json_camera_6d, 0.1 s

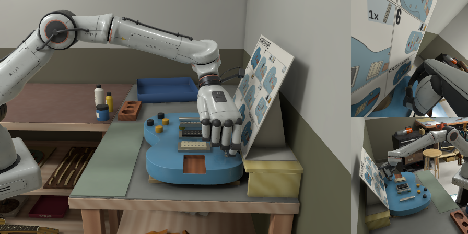R 141 105 983, 1 95 31, 23 30 -92, 0, tips 25 52 153, 26 80 156, 9 64 89, -14 61 79, -31 59 72. Base. Camera 512, 0 -94 -35
{"arm": {"position": [0.141, 0.105, 0.983], "rotation": [0.972, -0.086, 0.219, 0.235, 0.299, -0.925], "gripper": 0.000, "thumb": [0.025, 0.052, 0.153], "index": [0.026, 0.080, 0.156], "middle": [0.009, 0.064, 0.089], "ring": [-0.014, 0.061, 0.079], "little": [-0.031, 0.059, 0.072]}, "base": [0.000, 0.000, 0.000]}

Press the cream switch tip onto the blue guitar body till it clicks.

{"arm": {"position": [0.141, 0.108, 0.983], "rotation": [0.972, -0.082, 0.222, 0.236, 0.301, -0.924], "gripper": 0.001, "thumb": [0.028, 0.068, 0.146], "index": [0.029, 0.064, 0.147], "middle": [0.009, 0.064, 0.089], "ring": [-0.015, 0.061, 0.079], "little": [-0.030, 0.059, 0.073]}, "base": [0.000, 0.000, 0.000]}
